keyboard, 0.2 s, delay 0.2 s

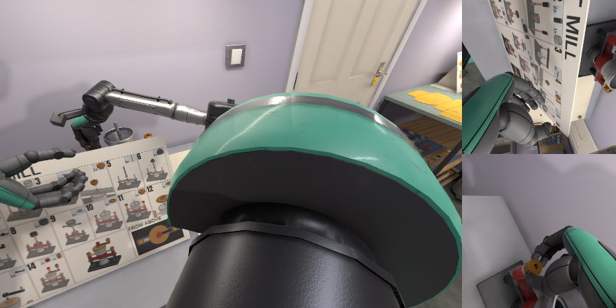R -421 412 527, -3 100 0, -89 -3 45, 20, tips 17 28 125, 23 64 126, 6 61 125, -10 41 62, -22 41 56. L -301 282 303, 53 17 83, 4 -98 18, 30, tips 15 -24 124, 21 -69 126, 4 -69 125, -12 -70 122, -28 -72 109. Base. Head -73 38. Camera 565, 3 62 78, 100 -4 0

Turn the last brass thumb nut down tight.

R> z5 thumb -1 -10 2 index 0 8 1 middle -4 5 1
